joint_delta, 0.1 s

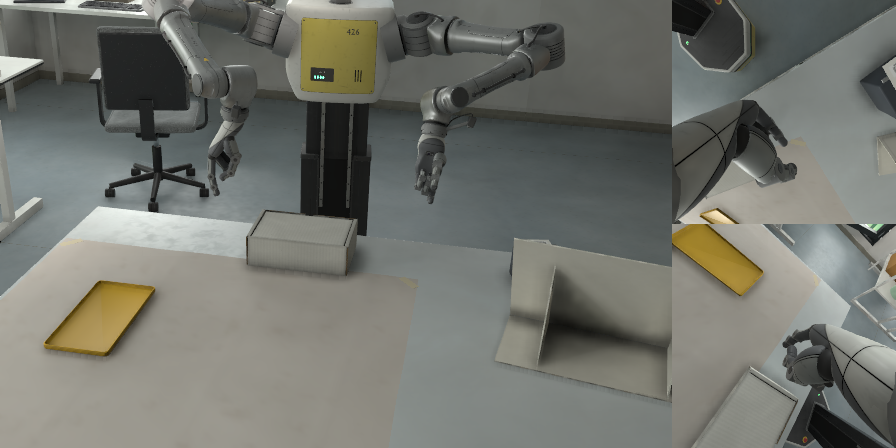R joints 103 56 -115 82 -68 70 -46, 656 -212 213, 6 50 -87, -11 -86 -50, 0, tips 27 85 102, 31 119 131, 6 43 70, -11 41 64. L joints 76 73 -83 115 -116 53 69, 620 250 184, 92 -8 -39, 39 10 91, 17, tips 15 -27 134, 17 -75 136, 6 -47 80, -11 -44 72. Torso joints 847. Base. Camera 2447 42 975, -90 -1 -44, -3 100 3

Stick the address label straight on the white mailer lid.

R499499500500500499500500t500500500i500500500m501500500r500500500 L464556495504480467472497t500498500i499504499m500500500r500500500 B500500500
